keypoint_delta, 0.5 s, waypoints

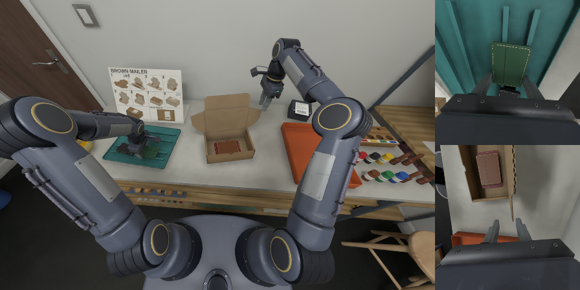R 209 417 550, -10 99 -1, -12 0 99, 36. L -385 618 441, -23 96 16, -18 12 -98, 68. Base. Camera 649, 0 79 61, 100 0 0

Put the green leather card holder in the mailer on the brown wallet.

R500500500500500500500500500 L587450497503499507497502487 B500500500
